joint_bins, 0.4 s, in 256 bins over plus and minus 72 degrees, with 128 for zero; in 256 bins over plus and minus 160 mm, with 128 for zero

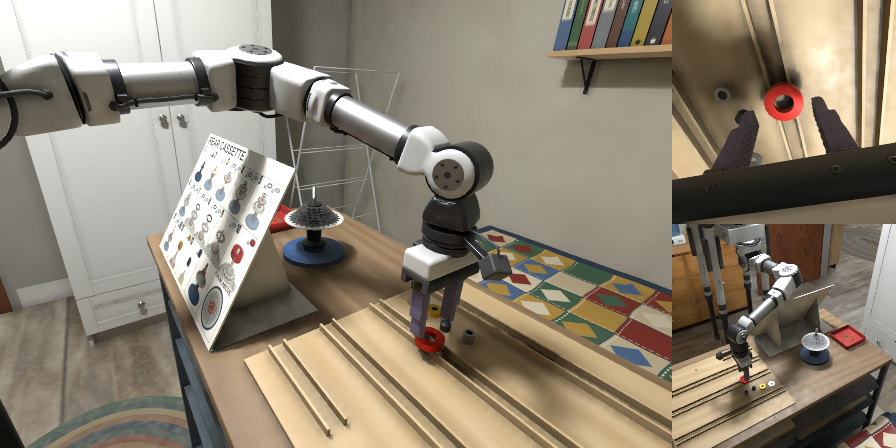R joints -8 98 107 87 81 73 -165, 712 -312 63, 0 0 -100, -100 4 0, 56. Torso joints 687. Base. Camera 345 -548 377, 56 74 -38, 80 -60 3

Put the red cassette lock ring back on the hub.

128 124 131 127 131 124 128 130 128 128 128 128
